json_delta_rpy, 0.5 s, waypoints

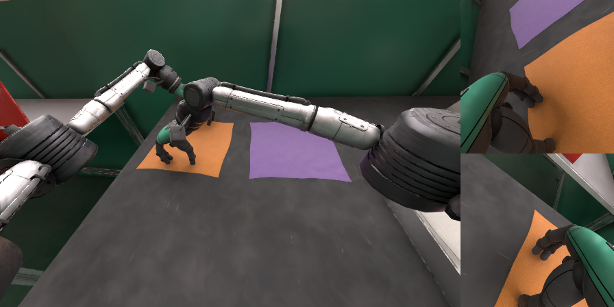R 483 243 16, 0 1 -100, -1 100 1, 59, tips 15 10 125, 23 83 126, 6 83 126, -10 40 66, -22 39 59. L 677 249 15, 0 0 -100, -18 98 0, 53, tips 15 -13 124, 23 -81 125, 6 -81 125, -10 -40 66, -22 -39 59. Base. Head 12 28. Camera 225 19 338, 67 18 -72, 20 -98 -7

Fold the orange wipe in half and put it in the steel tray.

{"right": {"position": {"x": 0.3, "y": 0.0, "z": -2.5}, "rotation": {"roll": 0.1, "pitch": 0.0, "yaw": 0.0}, "grip": 0.60, "thumb": {"thumb_x": 0.0, "thumb_y": 2.4, "thumb_z": -0.9}, "index": {"index_x": 0.0, "index_y": -2.4, "index_z": 0.0}, "middle": {"middle_x": 0.0, "middle_y": -1.7, "middle_z": -0.1}, "ring": {"ring_x": 0.0, "ring_y": -0.1, "ring_z": 0.0}, "little": {"little_x": 0.5, "little_y": 0.2, "little_z": -0.7}}, "left": {"position": {"x": 0.3, "y": 0.1, "z": -3.5}, "rotation": {"roll": 0.1, "pitch": 0.1, "yaw": 0.0}, "grip": 0.53, "thumb": {"thumb_x": 0.0, "thumb_y": -2.8, "thumb_z": 0.0}, "index": {"index_x": 0.0, "index_y": 2.5, "index_z": 0.0}, "middle": {"middle_x": 0.1, "middle_y": 2.6, "middle_z": 0.0}, "ring": {"ring_x": 0.0, "ring_y": 0.1, "ring_z": 0.0}, "little": {"little_x": 0.6, "little_y": -0.4, "little_z": -0.8}}, "base": {"forward": 0.1, "left": 0.1, "turn_left": 0.0}}
